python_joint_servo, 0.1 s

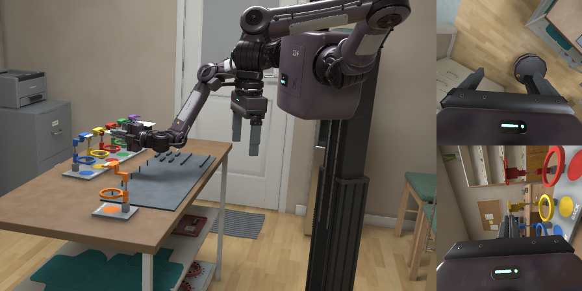R joints 63 41 -128 61 55 -67 5, 661 -453 164, 80 -60 5, 4 -3 -100, 1. L joints -17 127 17 112 -72 31 128, 423 375 352, 0 0 -100, 0 -100 0, 110. Torso joints 818. Base. Camera 818 1394 661, -29 -91 -28, -96 29 5
right.servo_j([1.107, 0.712, -2.232, 1.070, 0.957, -1.169, 0.085])
right.gripper.move(0.001)
left.servo_j([-0.290, 2.221, 0.292, 1.949, -1.254, 0.545, 2.231])
left.gripper.move(0.110)
torso.move(0.818)
base.move(0.000, 0.000, 0.000)

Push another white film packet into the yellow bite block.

right.servo_j([1.103, 0.730, -2.173, 1.071, 0.888, -1.130, 0.116])
right.gripper.move(0.000)
